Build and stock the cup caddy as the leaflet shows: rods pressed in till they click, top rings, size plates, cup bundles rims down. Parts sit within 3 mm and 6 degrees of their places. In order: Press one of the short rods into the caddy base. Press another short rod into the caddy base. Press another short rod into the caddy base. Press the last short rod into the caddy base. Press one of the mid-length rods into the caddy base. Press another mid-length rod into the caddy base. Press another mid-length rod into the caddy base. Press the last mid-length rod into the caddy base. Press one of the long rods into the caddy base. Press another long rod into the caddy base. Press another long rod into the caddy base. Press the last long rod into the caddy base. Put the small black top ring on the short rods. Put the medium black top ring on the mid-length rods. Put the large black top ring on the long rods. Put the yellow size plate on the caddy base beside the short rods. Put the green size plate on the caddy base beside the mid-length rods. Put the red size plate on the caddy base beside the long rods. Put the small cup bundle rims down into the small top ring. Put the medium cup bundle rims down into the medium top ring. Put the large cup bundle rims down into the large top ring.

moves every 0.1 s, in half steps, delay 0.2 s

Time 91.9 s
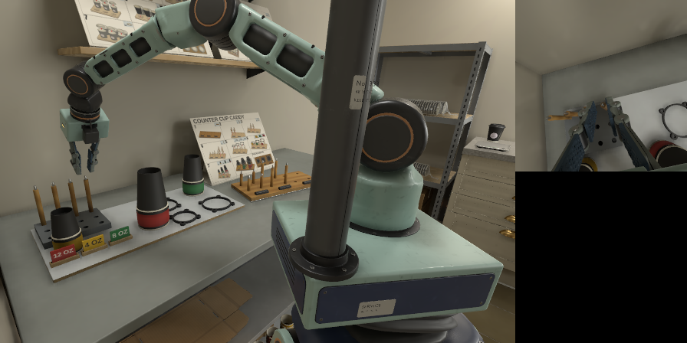C519 R375565440463586535569500572021e481476394

R492522509
R495512507
hold
R500500500
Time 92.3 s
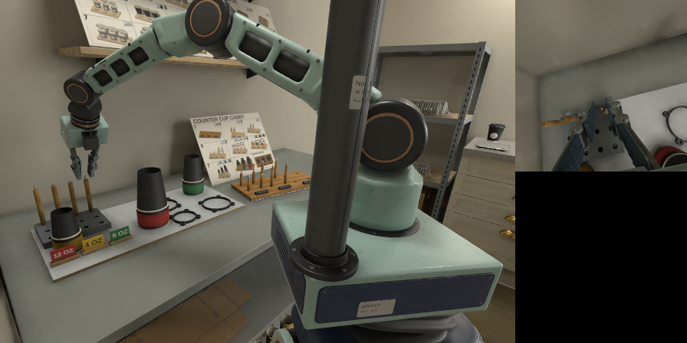C519 R373571442463586536570500572021e478481395

R502500499498500501479
hold
hold
hold
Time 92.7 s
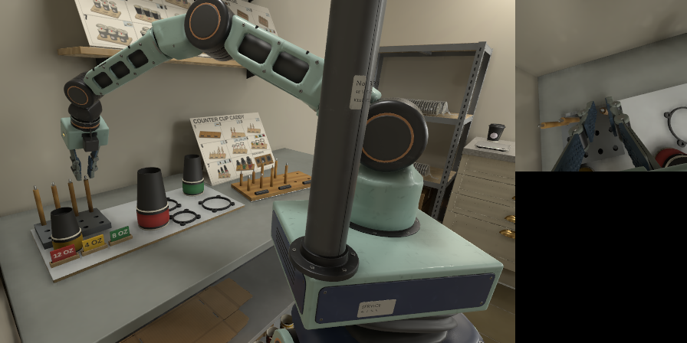C519 R373571442463586535569501572021e479480395

hold
hold
hold
hold
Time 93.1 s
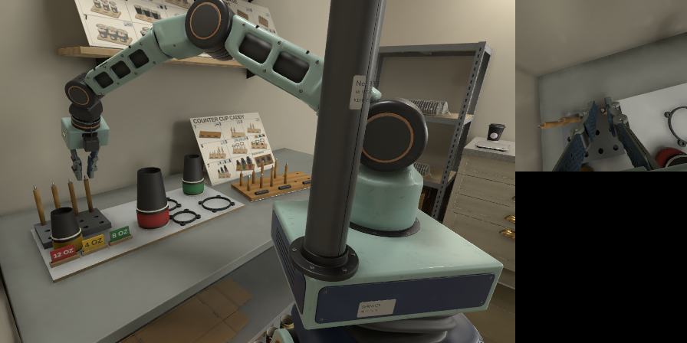C519 R373571442463586535569501572007e479480395

hold
hold
R500496500
R500480500
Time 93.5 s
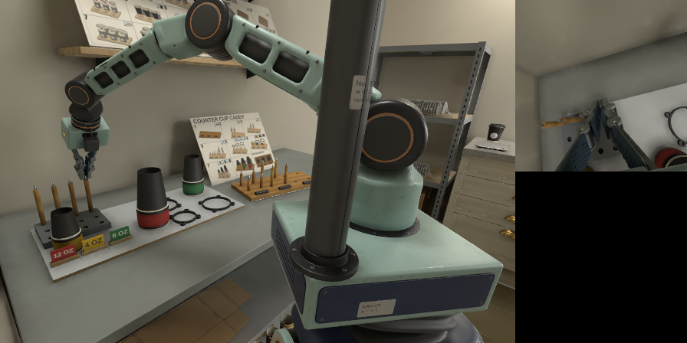C519 R373571442463586535569501572004e479480395

R501462502
R514454507
R528458515500502500500
R553466529
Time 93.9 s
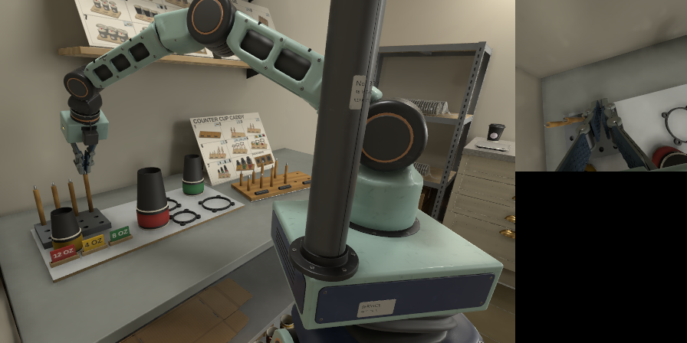C519 R375564443463586535570501572004e481477395

R576476541499504498500
R589482548
R592484548499502498500
R592486548502504499500
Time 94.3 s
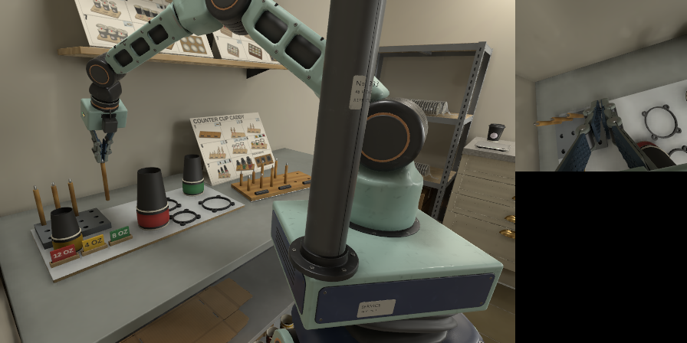C519 R389558451463586536571501570004e491465398

R591488549
R591490549499504498500e560468523
R592492551
R592492551499504498500
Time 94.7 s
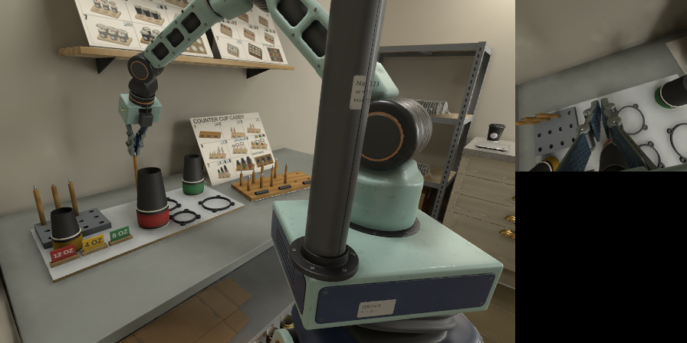C519 R409556462464586537573500569004e504455402

R589492548
R591494549499504498500
R593494553
R592494551500504500500
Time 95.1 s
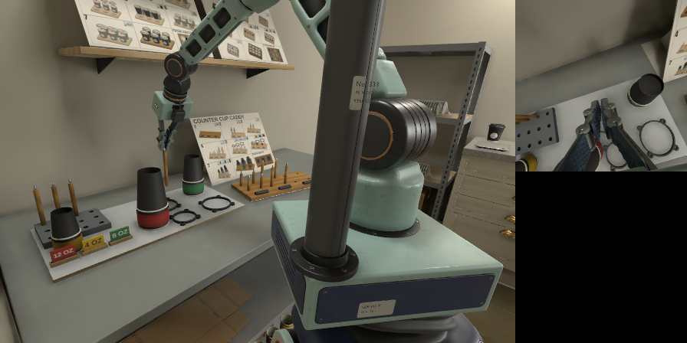C519 R429554473466586538574500567004e517450405

R591494549
R591498549499504498500
R590498552
R590500552500504500500
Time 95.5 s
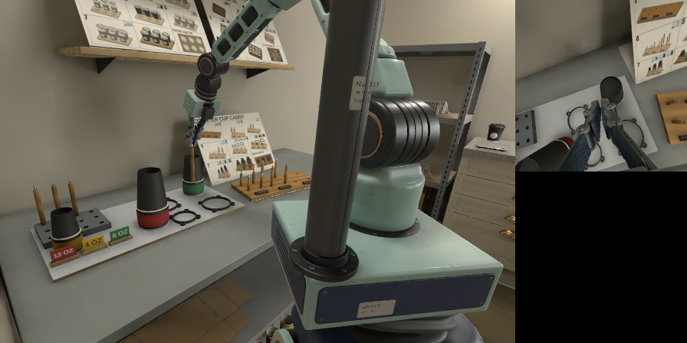C519 R449553484467586538576500565004e529447408

R591500549
R591502549502502499500
R592502551499504498500
R592504551499504498500
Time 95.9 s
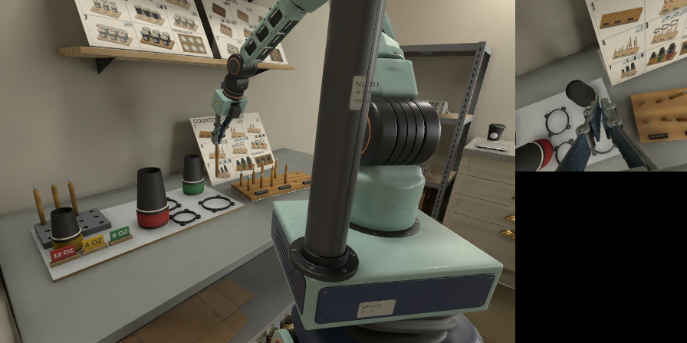C519 R469553496468586540577500563004e541447412

R592506551500504500500
R592508551e562516521
R591508549500502500500e562520521
R592508551500504500500e558522520
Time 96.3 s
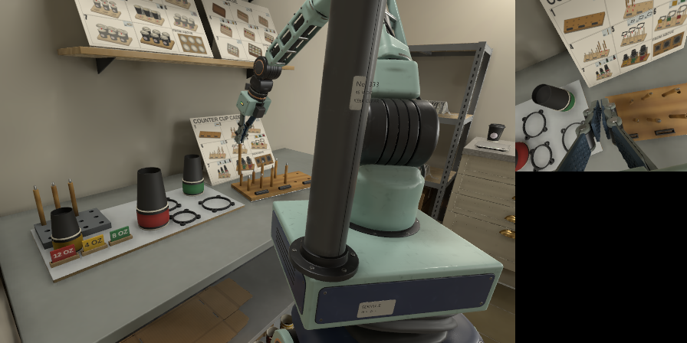C519 R489554507469586540579500561004e553449416

R591512549
R591512549503504500500
R591514547
R592514545500504500500
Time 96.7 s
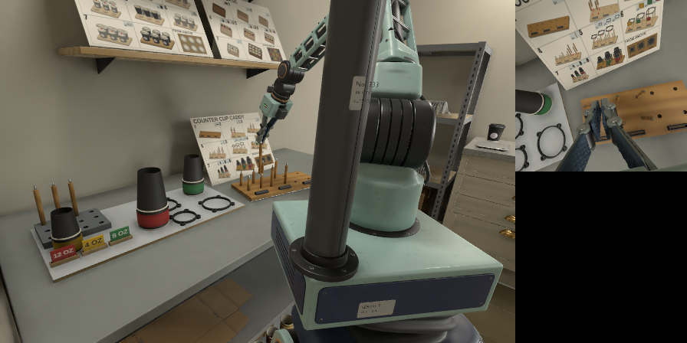C519 R509557518470586541580500559004e566455421

R595514546500504500500
R594516544502504499500
R593516543
R594516541502504499500
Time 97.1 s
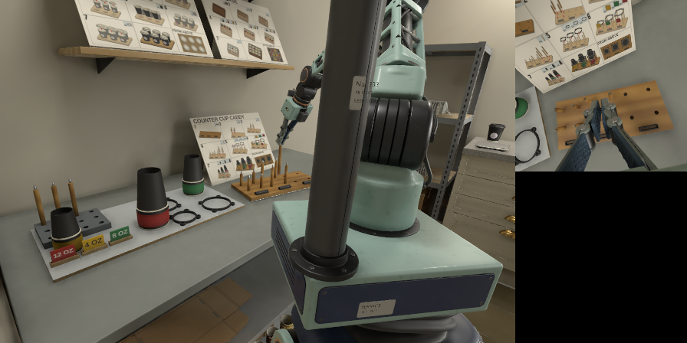C519 R530560528471586542582500558004e577462424

R594516538500504500500
R592516533500504500500
R584514529
R565512522502502499500
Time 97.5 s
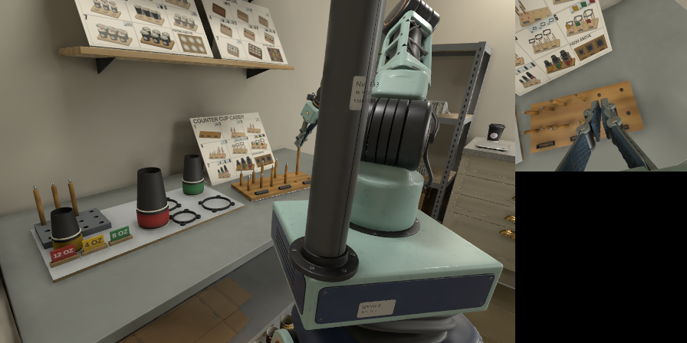C519 R550563537472586542583500556004e586470427

R543508514
R519504507
hold
hold
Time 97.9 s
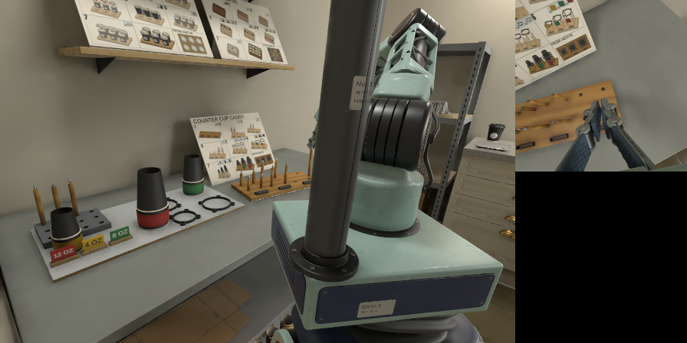C519 R561565540473586543584499555004e590475428

hold
R500512500498502501500
R500524503
R500528503500500503500
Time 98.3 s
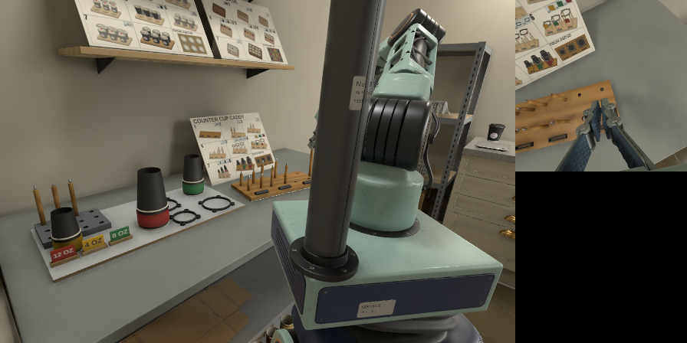C519 R561566540473586543584499554004e590475428

R500526500
R500528500
R500530500
R500526497
